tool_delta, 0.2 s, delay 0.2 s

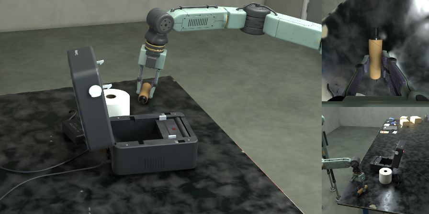R -28 740 1648, -17 98 2, 98 17 -9, 30. Camera 768, 1 44 90, 100 -3 0

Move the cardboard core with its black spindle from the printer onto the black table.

R500500501500500500516
